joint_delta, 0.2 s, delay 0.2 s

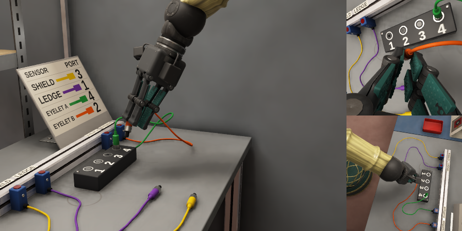R joints 150 9 3 104 26 -31 5, 806 -178 137, 31 36 -88, -39 -79 -46, 13. Torso joints 530. Camera 364 501 375, 44 -85 -28, -89 -46 0

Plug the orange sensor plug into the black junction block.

R486419506484404589402487
